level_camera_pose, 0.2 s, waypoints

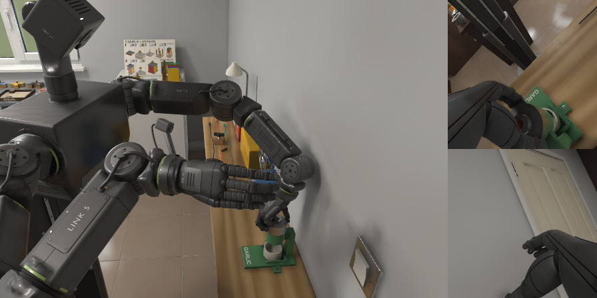R 54 290 421, 92 24 32, 39 -38 -84, 81, tips 13 -10 103, 18 89 104, 3 90 105, -11 90 102, -24 88 86. L 157 656 704, 31 95 1, 95 -31 4, 51, tips 18 -5 105, 19 -69 105, 4 -68 105, -8 -36 47, -18 -35 43. Base. Camera 791, 1 50 87, 100 -1 0
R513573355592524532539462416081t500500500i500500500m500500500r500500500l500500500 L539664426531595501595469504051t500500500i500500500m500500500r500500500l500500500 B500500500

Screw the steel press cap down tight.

R514573355592524532539462416081 L539664426531595497594469489036t489482498i500510499m501509498r500501500
